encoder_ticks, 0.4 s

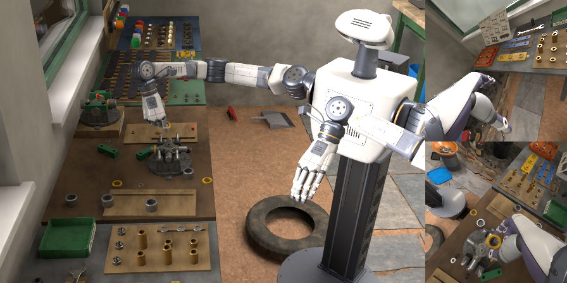R joints 51 81 -36 73 100 -108 -50, 395 -577 214, -45 -12 -88, 56 73 -39, 20, tips 15 23 124, 16 70 125, 7 45 63, -10 42 56, -22 42 51. L joints 102 35 -80 123 70 -97 85, 476 73 302, 0 0 -100, -100 0 0, 96, tips 15 12 123, 21 -106 124, 4 -106 125, -13 -107 122, -28 -104 102. Torso joints 682. Base. Camera 1434 565 1085, -64 -56 -52, -66 75 1
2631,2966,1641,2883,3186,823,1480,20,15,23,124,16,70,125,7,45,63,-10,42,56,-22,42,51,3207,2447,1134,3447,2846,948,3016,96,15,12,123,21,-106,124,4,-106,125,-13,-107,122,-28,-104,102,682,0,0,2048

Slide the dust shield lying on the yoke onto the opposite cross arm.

2589,3082,1617,3151,3137,855,1476,4,16,36,121,17,57,122,7,44,63,-11,42,56,-21,41,52,3207,2447,1134,3448,2845,949,3016,96,15,12,123,21,-106,124,4,-106,125,-13,-107,122,-28,-104,102,682,0,0,2048
